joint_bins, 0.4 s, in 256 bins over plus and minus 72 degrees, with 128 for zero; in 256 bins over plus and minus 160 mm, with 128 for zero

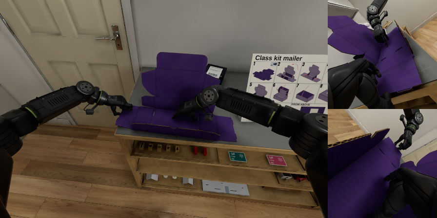R joints 76 29 -92 77 99 -46 -47, 572 -37 10, 14 -3 -99, 10 99 -2, 61, tips 13 -10 102, 13 90 103, 5 36 62, -8 33 56, -18 32 50. L joints 66 52 -80 70 130 -53 -77, 573 246 17, 8 -23 -97, -31 92 -25, 24, tips 13 -13 91, 14 -63 91, 5 -36 63, -8 -33 56, -18 -33 50. Torso joints 677. Base. Head 6 46. Camera 129 12 528, 69 7 -72, 11 -99 0

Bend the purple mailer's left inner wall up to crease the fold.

128 128 128 128 128 128 128 145 128 128 128 128 128 128 128 128 128 128 128 128 128 128 128 127 130 133 135 140 129 124 25 128 127 127 128 128 128 128 128 128 128 128 128 128 128 128 129 128 128 128 128 128
